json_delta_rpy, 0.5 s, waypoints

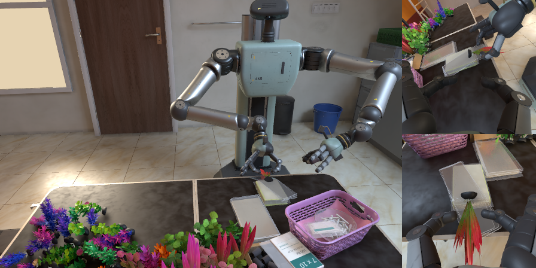R 545 -104 41, 78 -1 -62, 0 -100 3, 41, tips 0 -30 129, 23 103 129, 0 29 131, -23 97 134. L 580 34 108, 5 -87 -48, -91 16 -38, 41, tips 0 30 129, 23 -102 129, 0 -28 131, -23 -102 129. Camera 1494 -405 673, -91 3 -42, 5 100 -3

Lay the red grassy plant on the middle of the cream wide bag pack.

{"right": {"position": {"x": 4.3, "y": 0.5, "z": -21.1}, "rotation": {"roll": -0.1, "pitch": 0.0, "yaw": 0.1}, "thumb": {"thumb_x": 0.0, "thumb_y": -0.5, "thumb_z": 0.2}, "index": {"index_x": 0.0, "index_y": 0.0, "index_z": 0.3}, "middle": {"middle_x": 0.0, "middle_y": 0.1, "middle_z": -0.1}, "ring": {"ring_x": 0.0, "ring_y": 4.0, "ring_z": -3.0}}, "left": {"position": {"x": -0.2, "y": 0.1, "z": -0.1}, "rotation": {"roll": 0.2, "pitch": -0.2, "yaw": 0.1}, "thumb": {"thumb_x": 0.0, "thumb_y": -0.1, "thumb_z": 0.1}, "index": {"index_x": 0.0, "index_y": -0.6, "index_z": 0.4}, "middle": {"middle_x": 0.0, "middle_y": -0.3, "middle_z": 0.1}, "ring": {"ring_x": 0.0, "ring_y": -0.6, "ring_z": 0.4}}}
